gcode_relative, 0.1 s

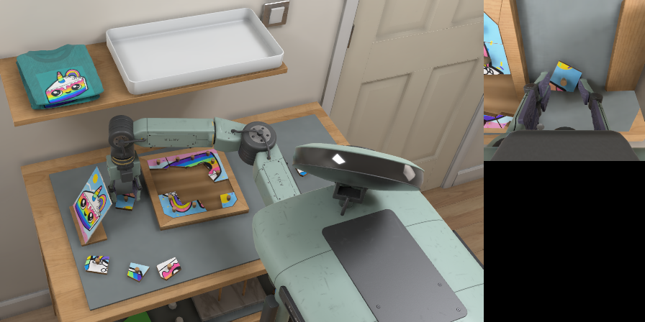R 714 312 45, 0 0 -100, 5 100 0, 51. Base. Camera -505 615 1463, 62 -34 -71, -40 -91 9

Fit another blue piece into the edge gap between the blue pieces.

G91 G1 X0.3 Y0.3 Z-2.5 A0.0 B0.0 C0.0 S14.8
